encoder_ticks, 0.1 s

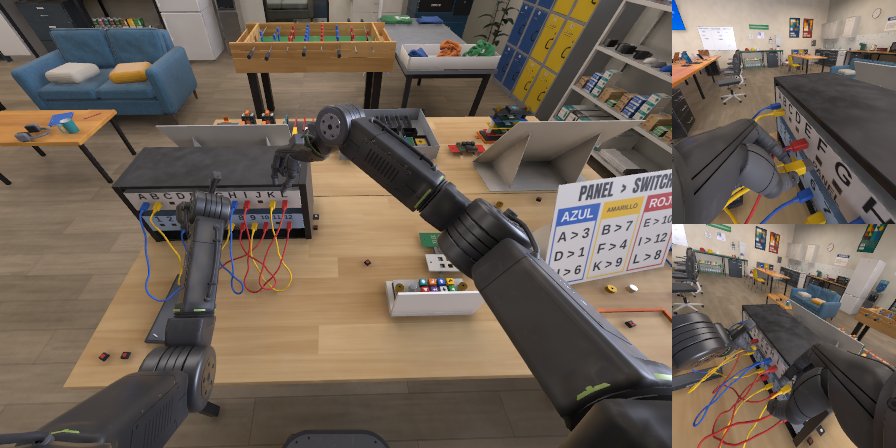R joints 70 4 -58 64 74 -64 19, 589 125 310, -29 37 -88, 78 62 0, 11, tips 13 22 104, 13 56 106, 6 36 62, -8 34 56, -18 33 50. L joints 25 7 0 89 -31 -79 99, 627 352 183, 63 1 -78, 2 -100 0, 4, tips 13 -27 104, 13 -48 106, 5 -38 53, -9 -36 47, -18 -35 43. Torso joints 871. Base. Head 0 48. Camera 134 1 689, 67 0 -75, 0 -100 0
2849,2098,1391,2782,2894,1316,2264,11,13,22,104,13,56,106,6,36,62,-8,34,56,-18,33,50,2337,2125,2054,3065,1691,1152,3177,4,13,-27,104,13,-48,106,5,-38,53,-9,-36,47,-18,-35,43,871,0,0,2048,2048,2595

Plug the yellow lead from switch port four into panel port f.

2849,2098,1391,2782,2894,1316,2264,11,13,22,104,12,57,106,6,36,62,-8,34,56,-18,33,50,2343,2125,2054,3054,1691,1155,3177,0,15,-39,100,15,-36,101,5,-38,53,-9,-36,46,-18,-34,43,871,0,0,2048,2047,2595
